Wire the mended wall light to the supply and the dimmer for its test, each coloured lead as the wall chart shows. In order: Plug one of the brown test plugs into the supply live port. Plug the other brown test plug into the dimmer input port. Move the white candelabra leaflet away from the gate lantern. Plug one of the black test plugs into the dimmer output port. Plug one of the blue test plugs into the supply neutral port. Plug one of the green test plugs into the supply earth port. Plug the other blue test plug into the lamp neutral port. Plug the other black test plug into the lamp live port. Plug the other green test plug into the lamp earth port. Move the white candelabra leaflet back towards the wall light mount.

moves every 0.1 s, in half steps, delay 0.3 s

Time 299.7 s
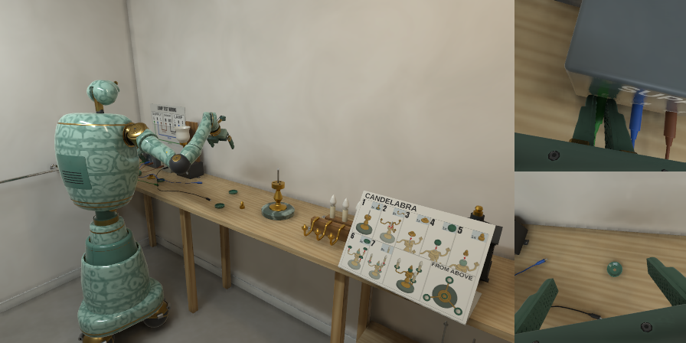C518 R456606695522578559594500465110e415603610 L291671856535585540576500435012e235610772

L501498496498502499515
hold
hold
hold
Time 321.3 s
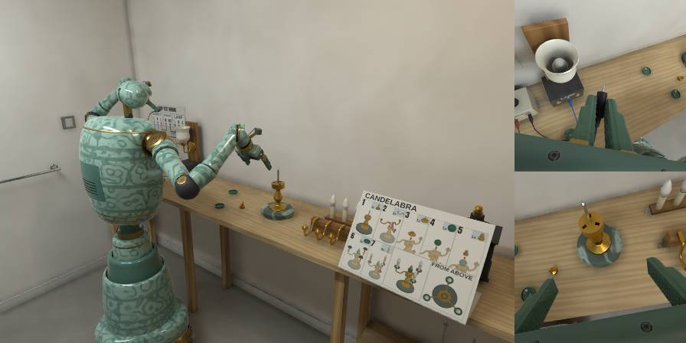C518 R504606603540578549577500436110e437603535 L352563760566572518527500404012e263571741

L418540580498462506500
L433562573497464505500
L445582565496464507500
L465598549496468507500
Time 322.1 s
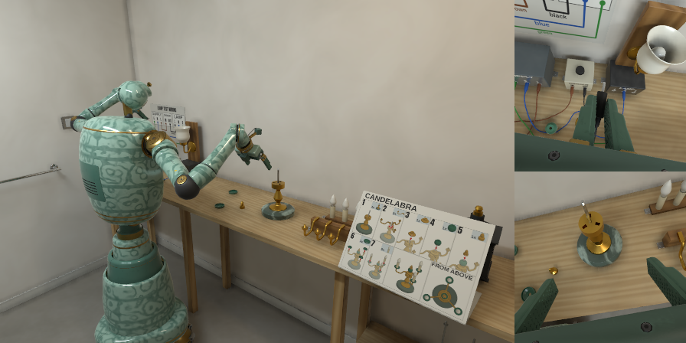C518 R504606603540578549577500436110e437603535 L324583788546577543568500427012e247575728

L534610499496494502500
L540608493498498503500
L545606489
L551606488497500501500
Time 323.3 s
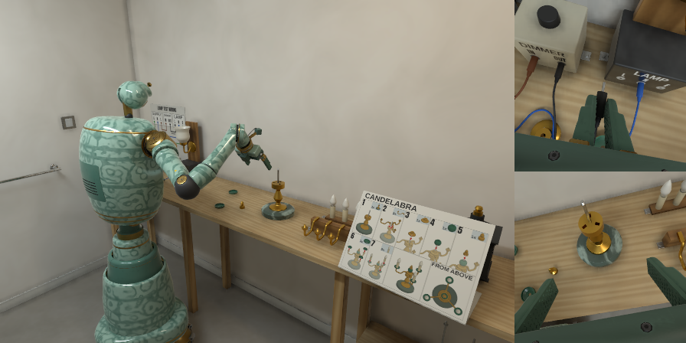C518 R504606603540578548577500436110e437603536 L348650786537582544576500436012e260585739

L537560491
L520534494
hold
hold
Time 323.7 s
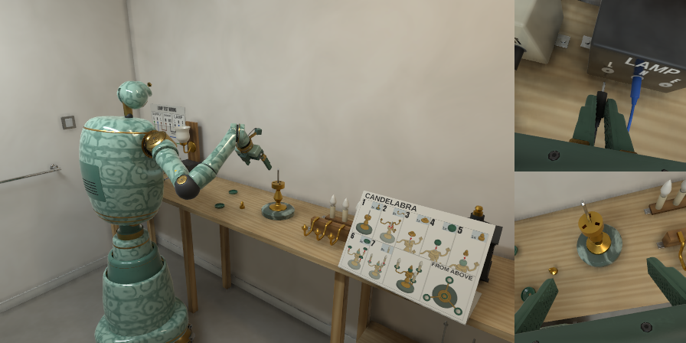C518 R504606603540578548577500436110e437603536 L359668784537582544576500436012e272595745

hold
L502502508
L506502516500502500500
L508500520
L508500517501502498500
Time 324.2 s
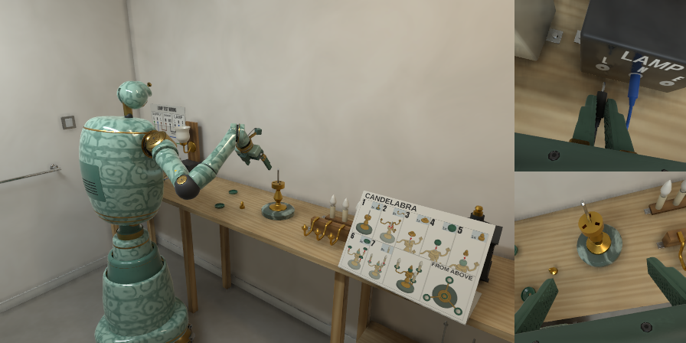C518 R504606603540578549577500436110e437603536 L361670784537582544576500435012e274597746

L507500512
L506500506
L506498506
L507498507
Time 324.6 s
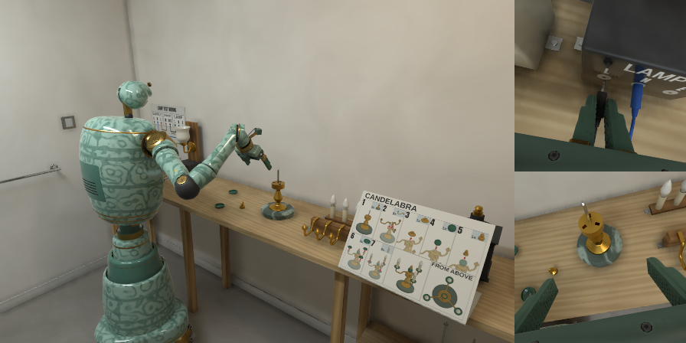C518 R504606603540578549577500436110e437603535 L362671787538582544576500435012e276598747

L509498511503498499500
L513498516
L516498520
L517502518
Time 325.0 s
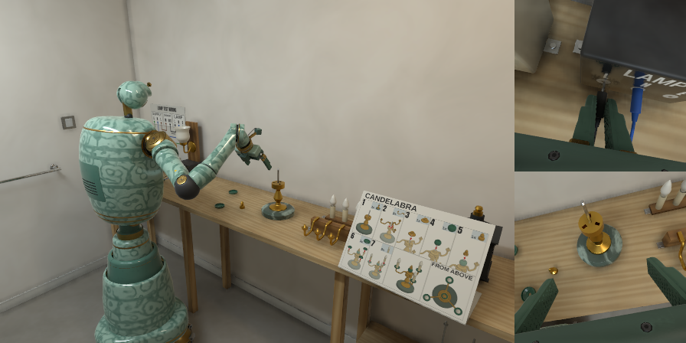C518 R504605603540578549577500436110e437603536 L363671788538582543575500434012e277598747

L513500513
L514500514498502499500
hold
hold
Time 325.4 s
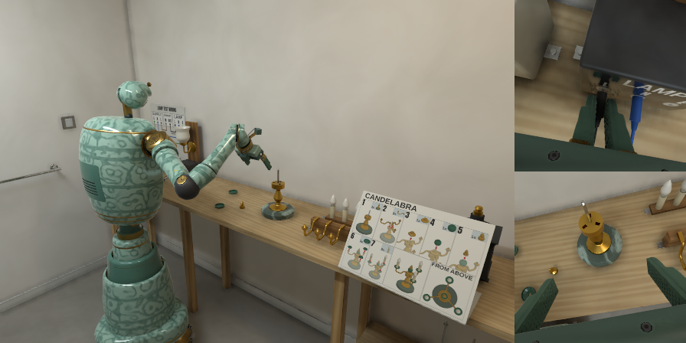C518 R504605603540578549577500437110e437603536 L364671790537581544576501435012e279599747

hold
L505500503
L498500499501500498500
L498500496
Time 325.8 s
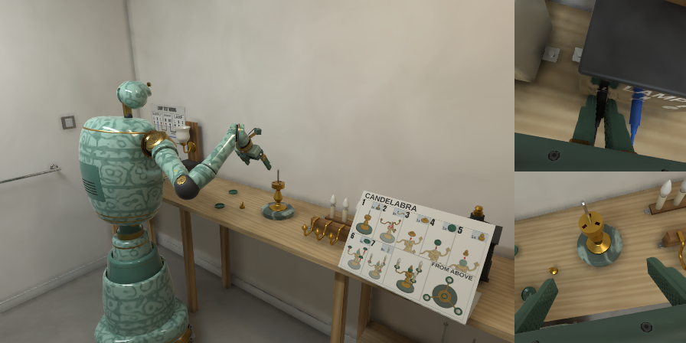C518 R504605603540578549577500436110e437603536 L365671791537582543576500435012e280598748

L496500495
hold
hold
L498500496499500502515
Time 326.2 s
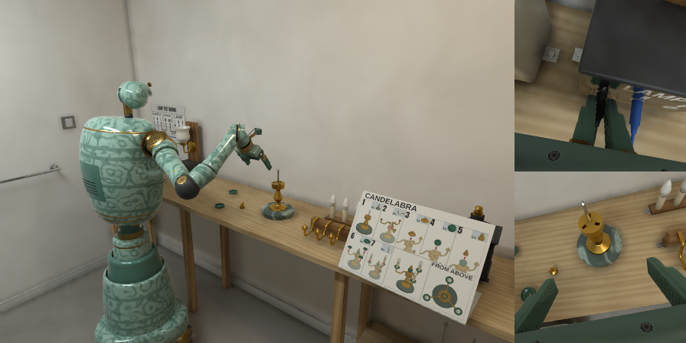C518 R504606603540578548577500436110e437603535 L365671791538582543576500435012e279598748

hold
L496500495
hold
L498494496
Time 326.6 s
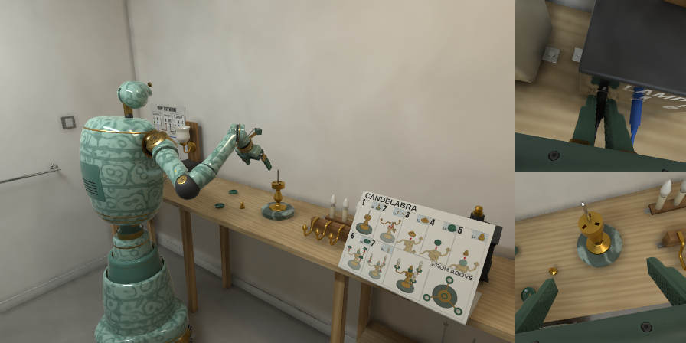C518 R504606603540578548577500436110e437603535 L365671791538582544576500435012e279599748

L494486491
L482464481500504500504
L465440465500510500500
L457432457500520500500
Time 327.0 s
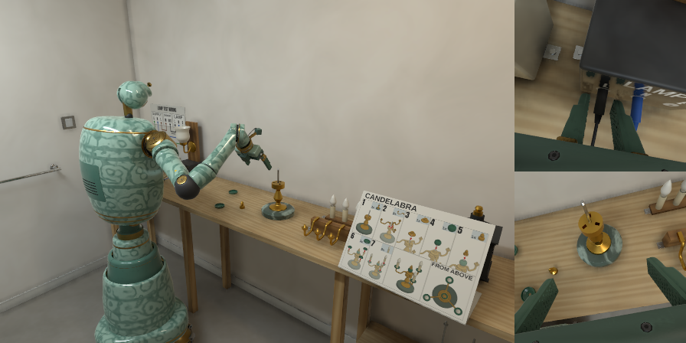C518 R504606603540578549577500436110e437603536 L364671790537582543576500435027e279598747

L457442457500530500500
L460458462500536500500
L465468470500538500500
L467476474500540500500
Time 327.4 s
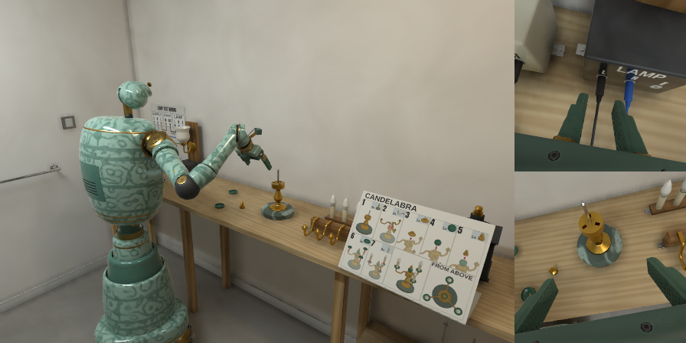C518 R504606603540578549577500436110e437603536 L358660784540582541571500429031e269592744

L467482474500540500500
L469486475501540498500
L469490477501540498500
L471492479502538501500
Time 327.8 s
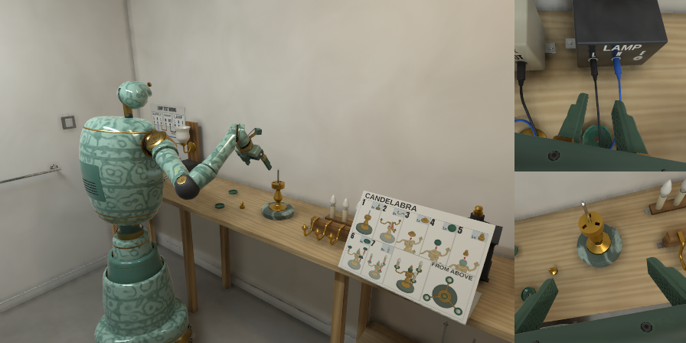C518 R504606603540578549577500436110e437603535 L351653777550582528550500413031e258586738

L471494479502538501500
L471496479500538500500
L471498479500540500500
L471500479500540500500
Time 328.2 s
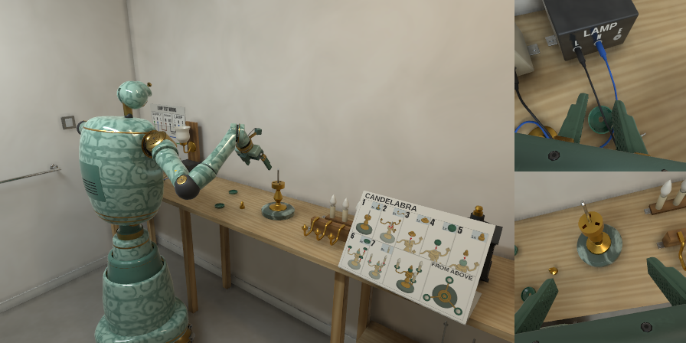C518 R504606603540578549577500436110e437603535 L344651772556582514524500403031e252583733

L474502478500540500500
L474504478502538501500
L474504478502538501500
L477506477499538502500
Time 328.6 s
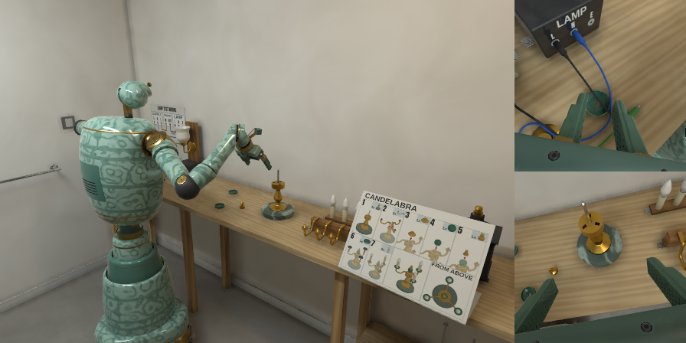C518 R504606603540578549577500436110e437603535 L338650767558582497495500400031e249581731

L477510477499540502500
L480518475500538500500
L484524473500538500500
L495534471502532501500
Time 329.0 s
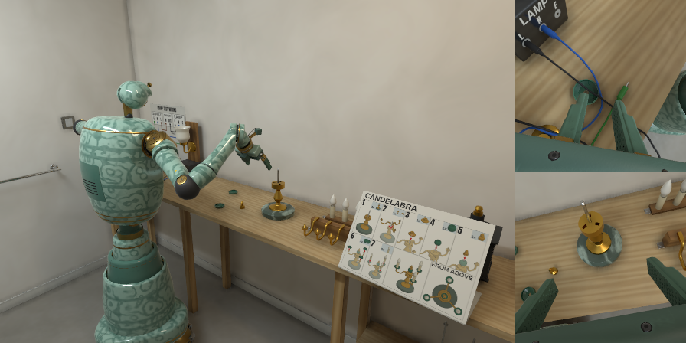C518 R504606603540578549577500436110e437603536 L333651762554582482468500405031e249581730

L506544473502520501500
L512538479500510500500
L507518490
L502504497
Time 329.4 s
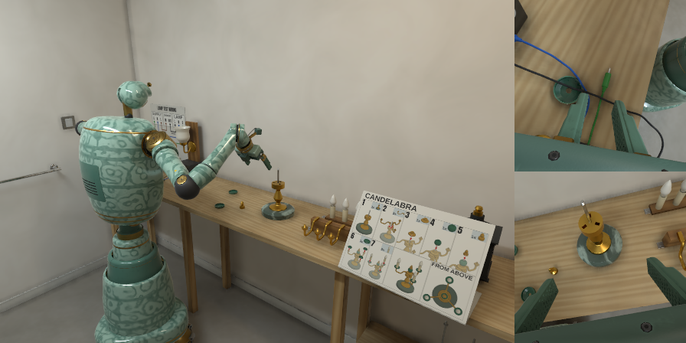C518 R504606603540578549577500436110e437603535 L330656757548582468444500417031e251583733

hold
hold
L509518489
L519538482499502502500
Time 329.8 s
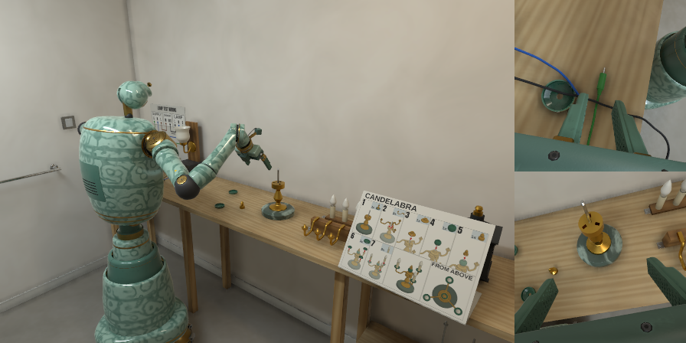C518 R504606603540578549577500436110e437603536 L331661754546582466440500420031e253585734

L527548477e524518518
L530548477500504500500e526514519
L527546477
L523542479
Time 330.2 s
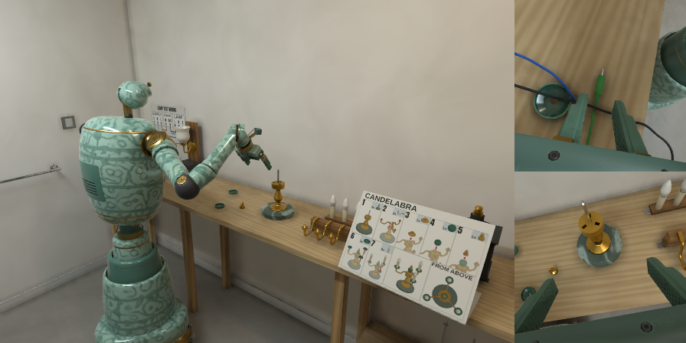C518 R504606603540578549577500436110e437603535 L334666752546582465440499420031e255586735

L517534485
L512526489
L507518493
L506514494
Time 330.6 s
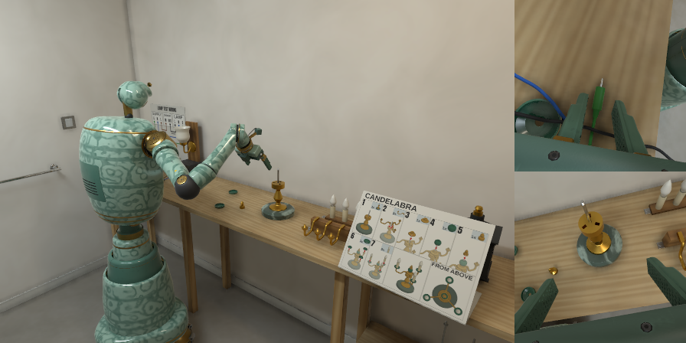C518 R504606603540578549577500436110e437603536 L340676747545582464438500421031e260590739

hold
hold
hold
L501504498500500500469
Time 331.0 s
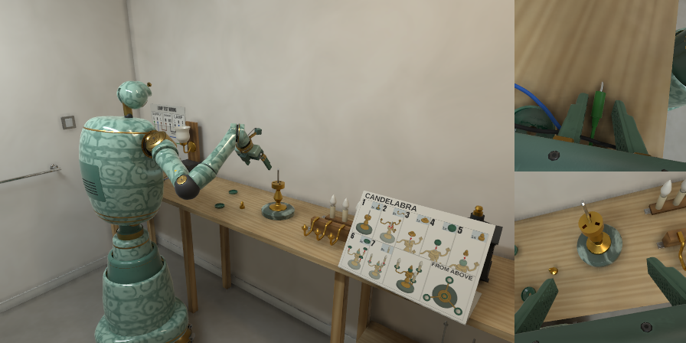C518 R504605603540578549577500436110e437603536 L341679746545582464438500421031e262592740

L501502498
hold
hold
hold
L514484490
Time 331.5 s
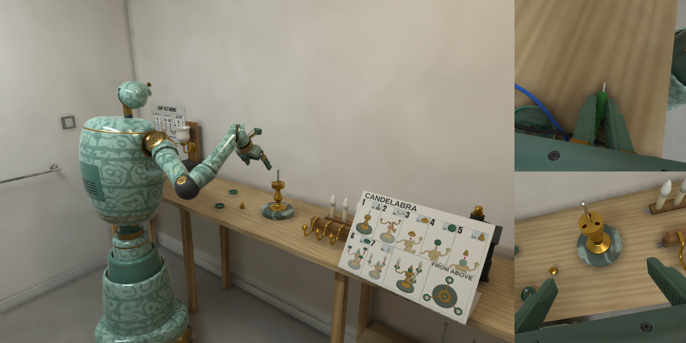C518 R504606603540578549577500436110e437603536 L341679746545582464438499421012e262592740

L526466479501498498500
L536446474500488500500
L541436477500476500500
L542438484500466500500
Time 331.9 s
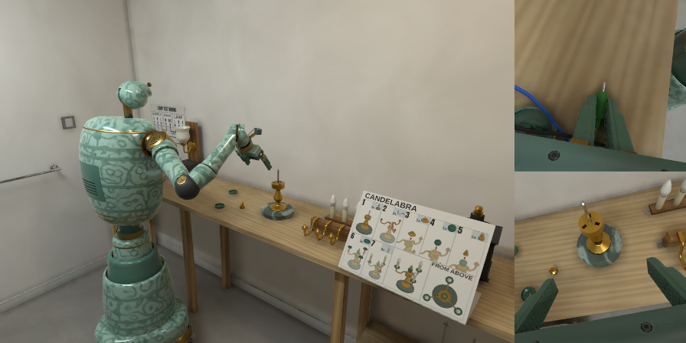C518 R504606603540578548577500436110e437603535 L342678745545582464438499421012e262592740

L536446493498462499500
L530458498498462499500
L528464504498462499500
L526470508498462499500
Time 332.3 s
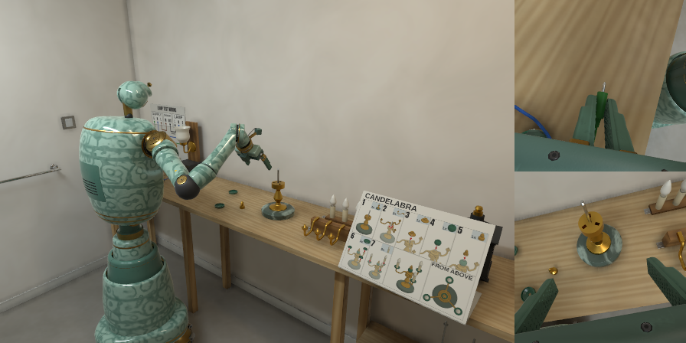C518 R504606603540578549577500436110e437603535 L350666741550582473452500412012e260589739

L523476508498460499500
L523480513500460500500
L522484514500460500500
L520488518498460499500
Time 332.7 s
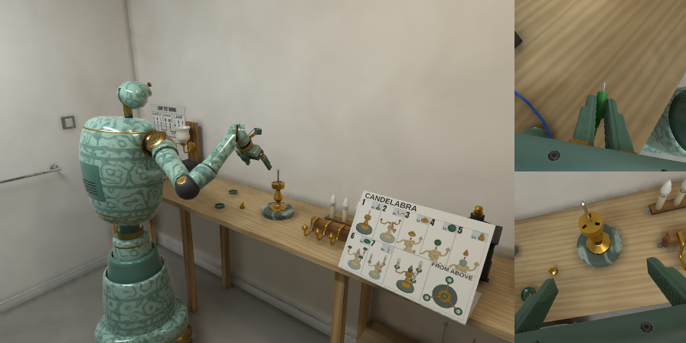C518 R504606603540578549577500436110e437603535 L356658742556582487478500403012e259587739

L518492519498460499500
L517496521500462500500
L518498524500462500500
L518504524500460500500
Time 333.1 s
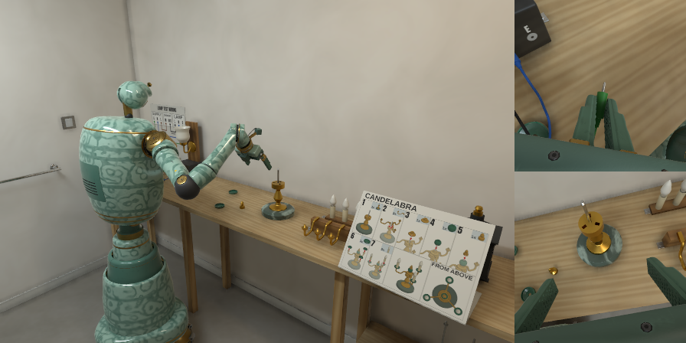C518 R504606603540578548577500436110e437603536 L361655745557582504507500400012e261587740

L517508525500460500500e534512518
L517512528500460500500
L518516531500460500500
L520522532498460499500
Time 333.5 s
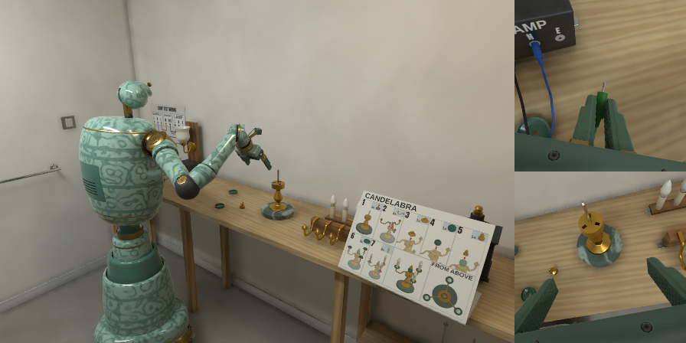C518 R504606603540578548577500436110e437603536 L365655750554582519534500406012e266590743

L523528537498460499500
L528540545500462500500
L533548548500466500500
L532546543500480500500
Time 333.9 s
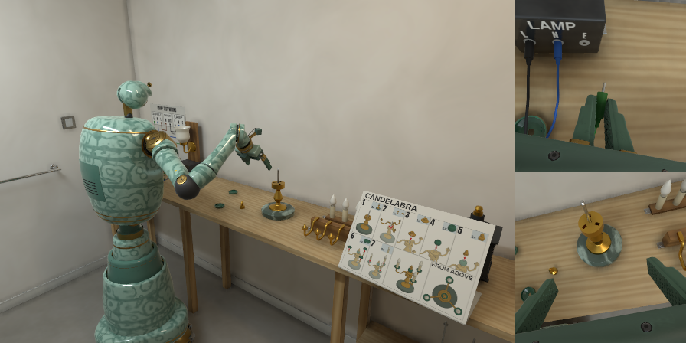C518 R504606603540578548577500436110e437603535 L369658756546582534559500419012e274594746

L527538535500492500500
L516522520
L504508508
hold
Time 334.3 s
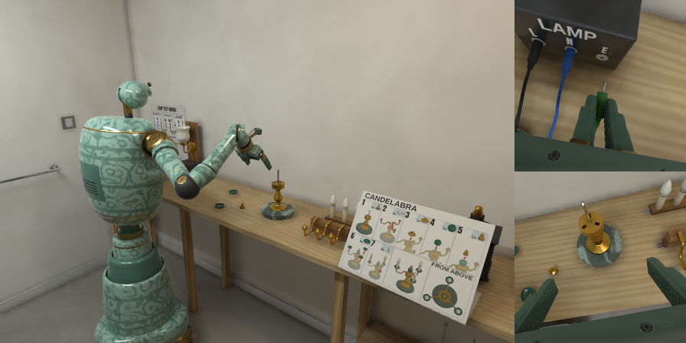C518 R504606603540578548577500436110e437603535 L375668766537582544576500435012e286601749

hold
L502500508
L505502518
L507500522501502498500e509494504
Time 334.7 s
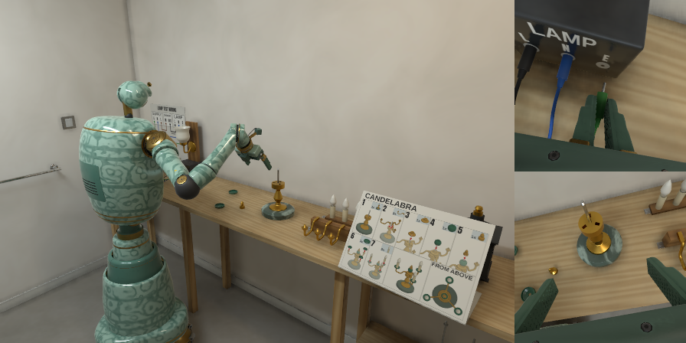C518 R504606603540578549577500436110e437603535 L377671769537582544576500435012e288603749

L510500518
L508500513
L506498509
L506498506
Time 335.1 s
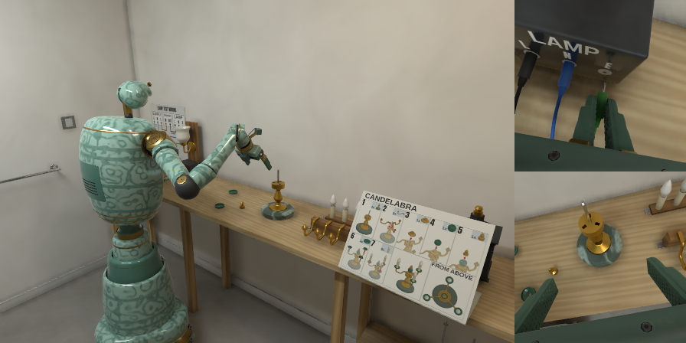C518 R504606603540578549577500436110e437603535 L378671772537582544576500435012e289602749

L507498507
L509500508
L509500511501500498500
L511500512
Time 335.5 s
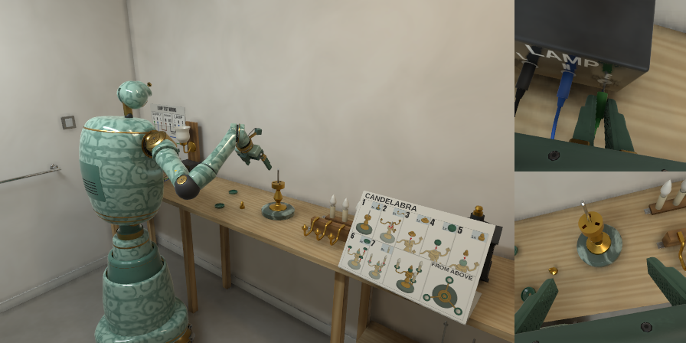C518 R504606603540578549577500436110e437603535 L380671774538581544576500435012e290602750

L513500513
L511498512500500500500
L513498513500500500500
L513498513500500500500
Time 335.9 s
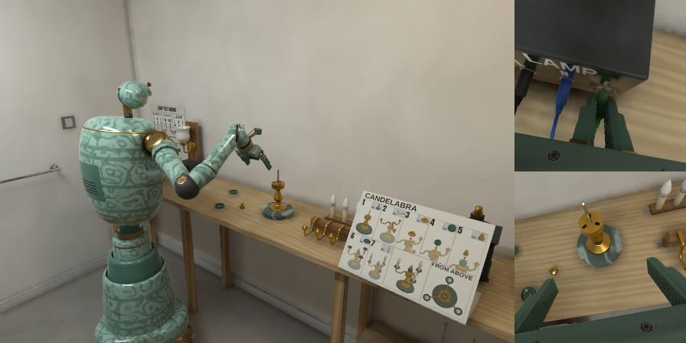C518 R504606603540578549577500436110e437603536 L381671776538581544576500435012e292602750

hold
hold
L503500502
L498500499
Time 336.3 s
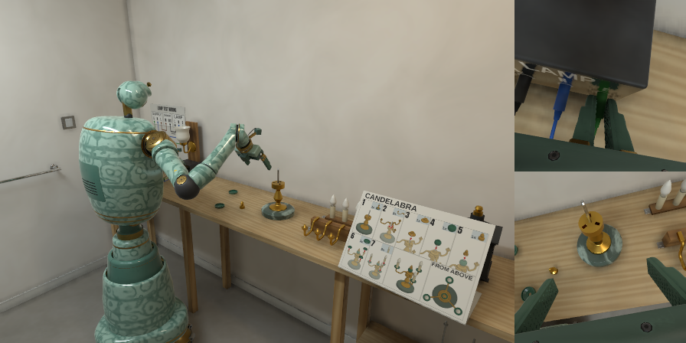C518 R504605603540578549577500436110e437603536 L382671777537583543576500435012e293602750

L497500498
L496500495
hold
hold
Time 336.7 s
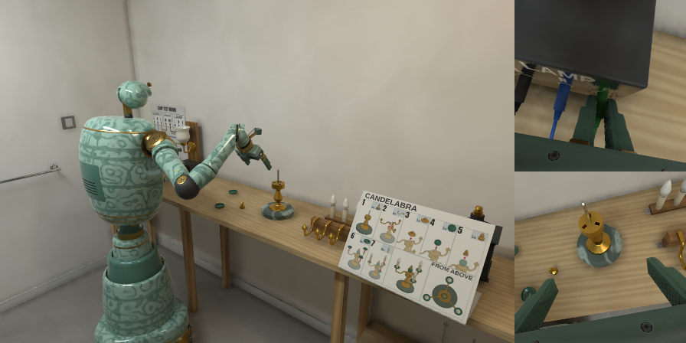C518 R504606603540578548577500436110e437603535 L382671777537582543576500435012e293602750

hold
L496500495499500502515
hold
hold
hold
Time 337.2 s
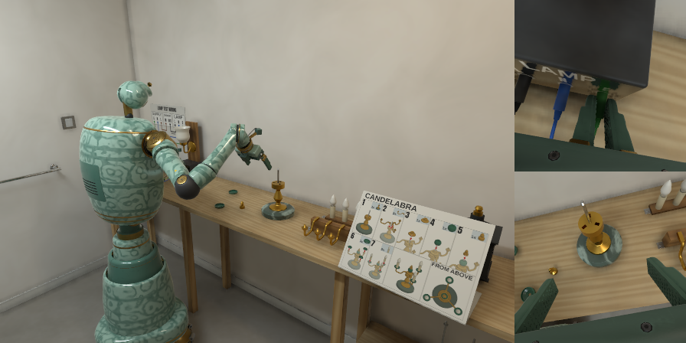C518 R504606603540578548577500436110e437603535 L382671777538582544576500435012e293602750

L498494496
L493486493
L487466480501502498533
L480440461499506497500
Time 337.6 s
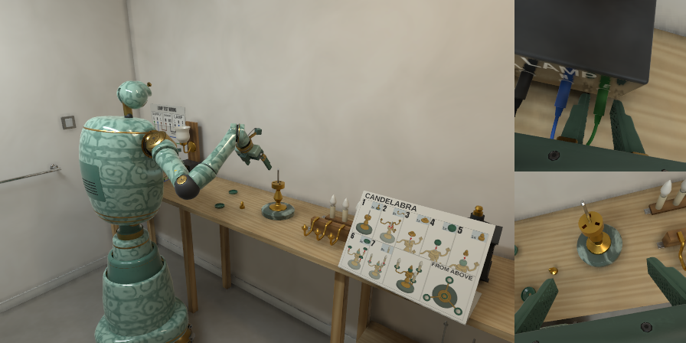C518 R504606603540578549577500436110e437603535 L381671776537582543576500435027e292602750

L484424441499512494500
L494422429498522489500
L510432423497530486500e466470497
L520442422495532485500
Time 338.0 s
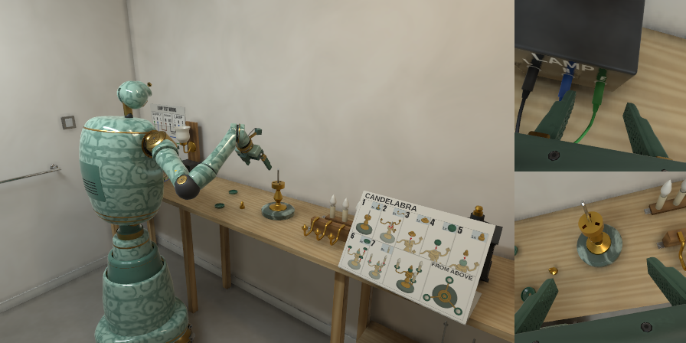C518 R504606603540578549577500436110e437603535 L379664772539582543575499433060e288599750

L527450422495534485500
L531456424493534486500
L533460424491534485500
L535464425491534485500
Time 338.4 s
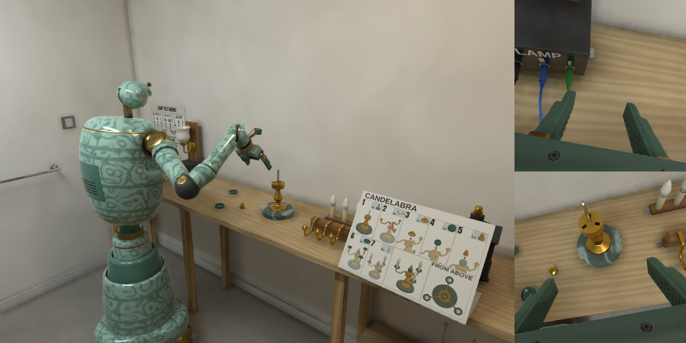C518 R504606603540578549577500436110e437603535 L380651758551579534563493423060e281593749

L538466424490534486500
L537466426489534488500
L537468426489534488500
L535468425487532487500e528494509
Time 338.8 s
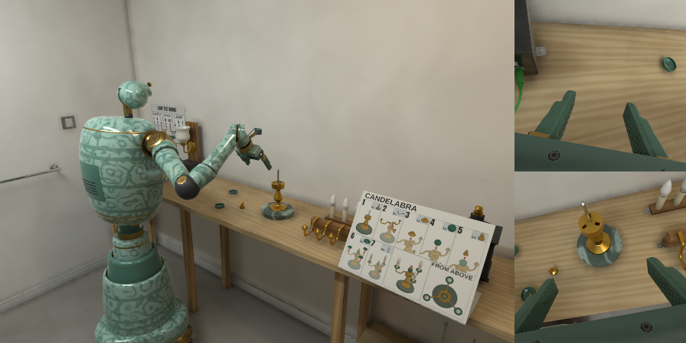C518 R504606603540578549577500436110e437603535 L387641741567573514539482410060e280592749

L535468425486532488500
L536470428486532488500
L533474435487530491500
L525478447490524493500
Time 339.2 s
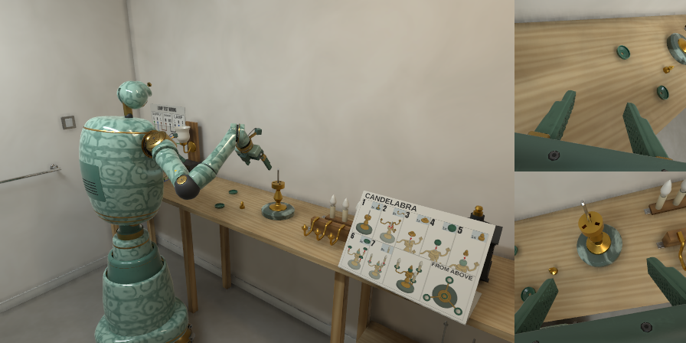C518 R504606603540578548577500436110e437603535 L395634725574567491514472405060e285592751

L514484464493516496500
L507492483
hold
hold
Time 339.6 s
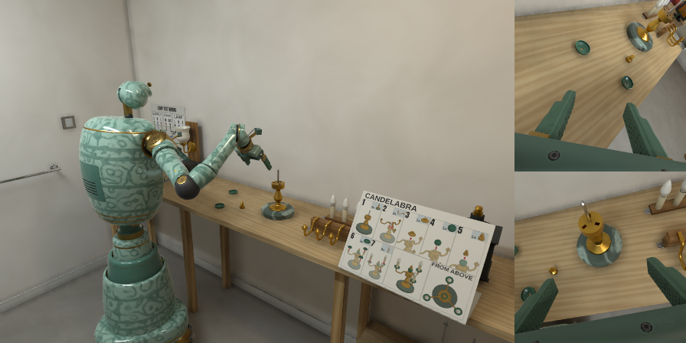C518 R504606603540578548577500436110e437603536 L402629712574561470493463407060e293591753

hold
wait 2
B500498499
B500495498
B500491498
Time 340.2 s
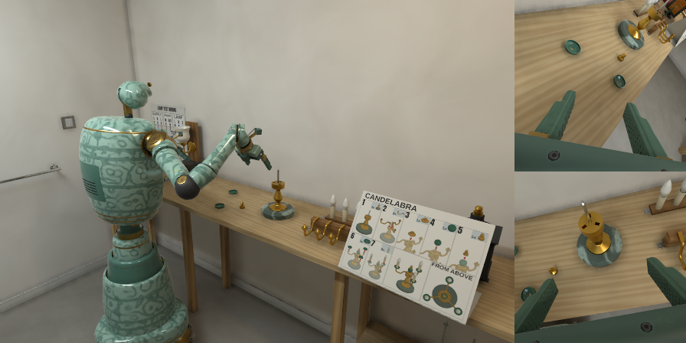C518 R504606603540578549577500436110e437603535 L403628710573559467490462408060e295591753

B500487497
B500483495
B500479494
B499476494
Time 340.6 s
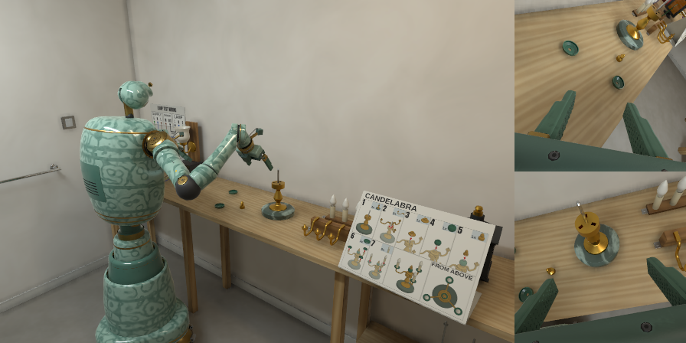C518 R506605600540578548577500436110e439603534 L405628708573559467489462408060e297591752

B499473493
B500469491
B500466490
B499462490
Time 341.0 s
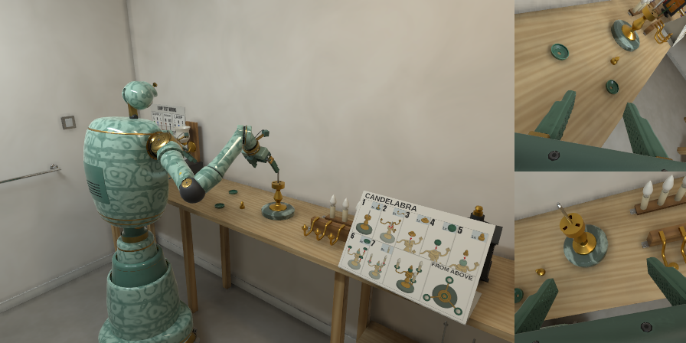C518 R512606592541578548576500435110e443603527 L414628701573559465488462408060e305591747

B499459489
B499457488
B499454488
B500451487
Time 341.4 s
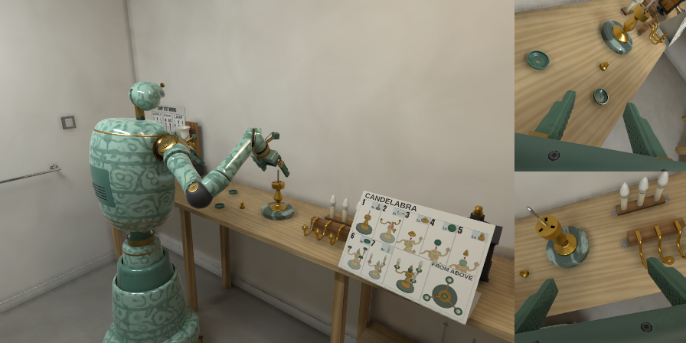C518 R522606577542578546574500433110e451603515 L427628689572559463485462409060e319591739

B500450486
B499448486
B498447486
B499446485
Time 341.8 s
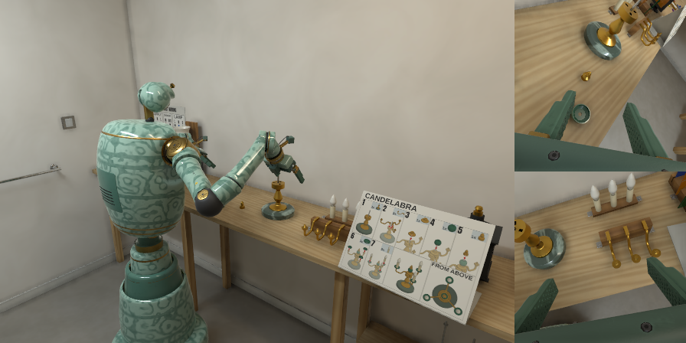C518 R535606558544578545571500430110e462603499 L444628673570559461482462409060e338591727

B499444484
B499442484
B499441484
B499442485
